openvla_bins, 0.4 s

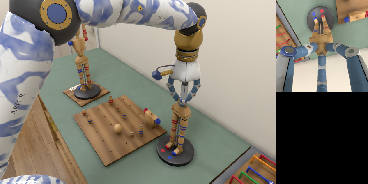R 141 23 628, 6 80 60, 16 -60 78, 20, tips 0 -19 145, 14 9 146, -17 10 145. Base. Camera 624, -1 -83 -56

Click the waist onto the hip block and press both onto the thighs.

128 130 129 128 128 128 11 128 128 128 128 128 128 128 128 128 128 128 128
